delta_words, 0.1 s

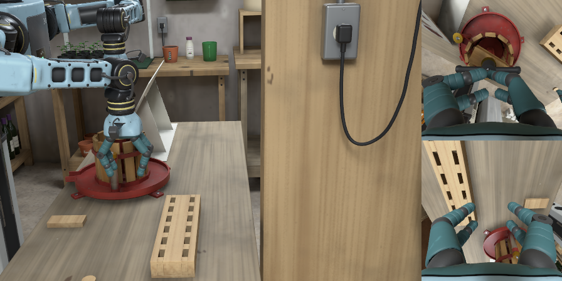R -205 426 1044, 0 100 0, -100 0 6, 53, tips 18 -35 131, 19 34 131, -19 35 131, -19 -34 131. L -268 341 1342, 0 100 0, 53 0 -85, 0, tips 2 -1 131, 19 -14 107, -19 -12 106, -19 13 106. Base. Camera 596, -1 33 94, 100 3 0

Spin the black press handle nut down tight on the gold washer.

R right 0t500500500i500500500m500501500r500500500 L right 28 down 12 near 7 tipaway 0t499500500i500500499m500500500r500500499 B500500500
